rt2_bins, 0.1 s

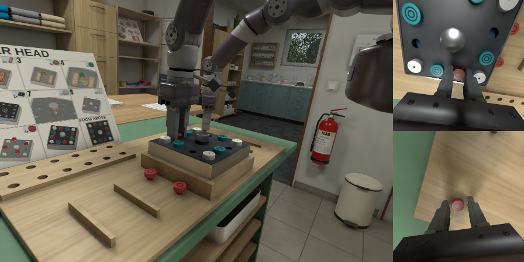R 583 -173 38, 1 1 -100, -58 81 0, 38. L 472 126 93, 1 -1 -100, -1 100 -1, 24. Base. Camera 121 534 262, 56 -78 -28, -80 -60 9

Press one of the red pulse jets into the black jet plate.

0 128 128 128 128 128 128 152 128 128 128 128 128 128 222 128 128 128
